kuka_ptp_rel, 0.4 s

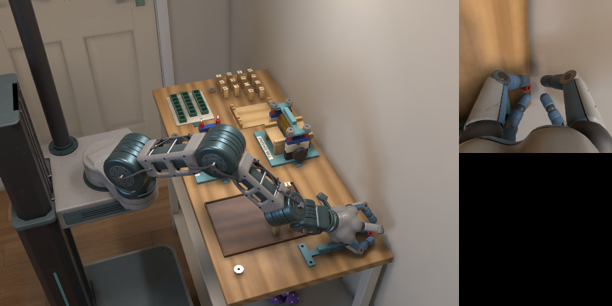R joints 70 -32 58 83 -31 -11 17, 712 -402 37, 85 -2 -53, 36 -72 60, 36, tips 0 -28 157, 27 0 157, 0 27 156, -27 0 157. Torso joints 589. Base. Camera 52 -1112 1141, 24 70 -68, 95 -32 0

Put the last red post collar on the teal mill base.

PTP_REL {A1 -0.26, A2 0.21, A3 0.54, A4 -0.50, A5 0.04, A6 -0.05, A7 0.01}
GRIP(35.1)
SET_thumb({thumb_x 0.0, thumb_y 0.7, thumb_z 0.3})
SET_index({index_x 0.1, index_y 0.0, index_z -0.5})
SET_middle({middle_x 0.0, middle_y 0.7, middle_z 0.0})
SET_ring({ring_x 0.0, ring_y 0.0, ring_z -0.5})
